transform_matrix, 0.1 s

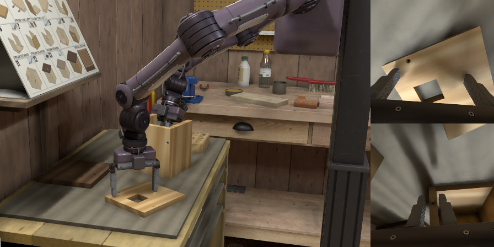R 522 -70 78, 13 45 -88, -96 29 0, 22. L 479 311 40, 1 -1 -100, -80 -60 0, 110. Base. Camera 18 1569 595, 24 -94 -26, -97 -25 2
right matrix: -0.254 -0.958 0.135 0.522 -0.847 0.287 0.448 -0.070 -0.468 -0.001 -0.884 0.078; gripper: 0.022
left matrix: 0.602 -0.798 0.007 0.479 -0.798 -0.602 -0.009 0.311 0.012 0.000 -1.000 0.040; gripper: 0.110
base: 0.000 0.000 0.000

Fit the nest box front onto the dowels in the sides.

right matrix: -0.253 -0.958 0.135 0.522 -0.847 0.287 0.447 -0.069 -0.467 -0.002 -0.884 0.078
left matrix: 0.788 -0.615 0.012 0.481 -0.615 -0.788 -0.019 0.295 0.021 0.008 -1.000 0.031
base: 0.000 0.000 0.001
